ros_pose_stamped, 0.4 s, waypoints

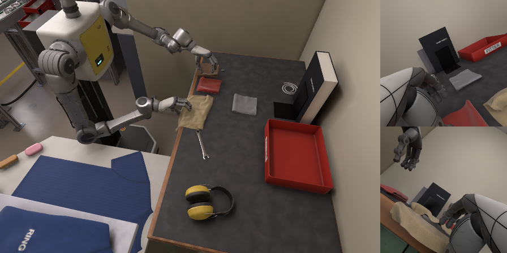R 572 -71 921, 80 9 -59, 59 7 80, 57, tips 12 13 134, 25 84 136, 6 87 135, -11 84 131. L 656 149 1032, 28 -24 -93, -95 7 -31, 50, tips 13 -18 134, 25 -83 135, 6 -83 135, -11 -85 131. Base. Camera 761 -887 1820, -12 61 -78, 98 19 -1
right_pose: {position: {x: 0.5721, y: -0.0709, z: 0.9214}, orientation: {x: 0.594, y: 0.666, z: 0.335, w: 0.301}}
right_gripper: {position: 0.0566}
right_thumb: {thumb_x: 0.0124, thumb_y: 0.0128, thumb_z: 0.1342}
right_index: {index_x: 0.0249, index_y: 0.0845, index_z: 0.1357}
right_middle: {middle_x: 0.0065, middle_y: 0.0867, middle_z: 0.1354}
right_ring: {ring_x: -0.0114, ring_y: 0.0840, ring_z: 0.1315}
left_pose: {position: {x: 0.6559, y: 0.1490, z: 1.0320}, orientation: {x: -0.656, y: 0.731, z: -0.186, w: 0.027}}
left_gripper: {position: 0.0495}
left_thumb: {thumb_x: 0.0132, thumb_y: -0.0175, thumb_z: 0.1340}
left_index: {index_x: 0.0249, index_y: -0.0833, index_z: 0.1353}
left_middle: {middle_x: 0.0062, middle_y: -0.0832, middle_z: 0.1351}
left_ring: {ring_x: -0.0112, ring_y: -0.0846, ring_z: 0.1312}
base: {forward: 0.0000, left: 0.0000, turn_left: 0.000}

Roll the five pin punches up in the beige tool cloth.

right_pose: {position: {x: 0.5675, y: -0.0710, z: 0.9221}, orientation: {x: 0.594, y: 0.664, z: 0.339, w: 0.303}}
right_gripper: {position: 0.0497}
right_thumb: {thumb_x: 0.0126, thumb_y: 0.0123, thumb_z: 0.1342}
right_index: {index_x: 0.0249, index_y: 0.0760, index_z: 0.1357}
right_middle: {middle_x: 0.0065, middle_y: 0.0785, middle_z: 0.1353}
right_ring: {ring_x: -0.0114, ring_y: 0.0764, ring_z: 0.1315}
left_pose: {position: {x: 0.6556, y: 0.1494, z: 1.0322}, orientation: {x: -0.656, y: 0.731, z: -0.186, w: 0.028}}
left_thumb: {thumb_x: 0.0133, thumb_y: -0.0174, thumb_z: 0.1340}
left_index: {index_x: 0.0250, index_y: -0.0828, index_z: 0.1354}
left_middle: {middle_x: 0.0062, middle_y: -0.0833, middle_z: 0.1351}
left_ring: {ring_x: -0.0112, ring_y: -0.0850, ring_z: 0.1312}
base: {forward: 0.0002, left: -0.0001, turn_left: 0.000}
